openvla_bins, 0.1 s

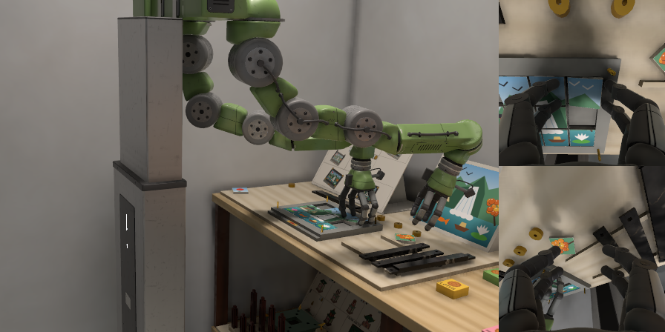R 474 146 1589, -39 88 28, -20 22 -96, 61, tips 19 -39 147, 18 38 147, -18 39 146, -18 -39 146. L 328 154 1750, -3 97 23, 45 21 -87, 66, tips 19 41 147, 18 -41 147, -18 -41 147, -18 41 147. Base. Camera 581, 3 -97 -22

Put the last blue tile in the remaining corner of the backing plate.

128 128 128 128 128 128 124 128 128 128 128 128 128 128 128 128 128 128 128 126 127 132 128 128 128 133 128 128 128 128 128 128 128 128 128 128 128 128 128 128 128
